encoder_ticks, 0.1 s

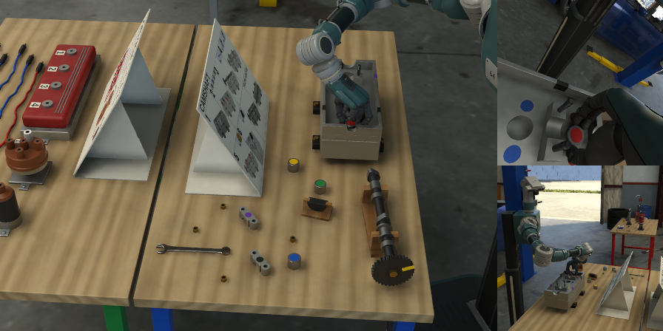R joints 55 65 -68 110 109 -91 -99, 354 -214 116, 0 0 -100, -77 64 0, 29, tips 14 24 124, 24 68 125, 6 69 125, -10 43 55, -22 42 51. Torso joints 753. Base. Camera 1044 1259 1308, -21 -74 -64, -96 27 0
2669,2791,1275,3298,3291,1018,923,29,14,24,124,24,68,125,6,69,125,-10,43,55,-22,42,51,753,0,0,2048

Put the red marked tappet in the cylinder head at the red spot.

2669,2791,1275,3298,3291,1018,923,35,14,21,124,24,70,125,6,74,125,-10,43,55,-22,42,51,753,0,0,2048
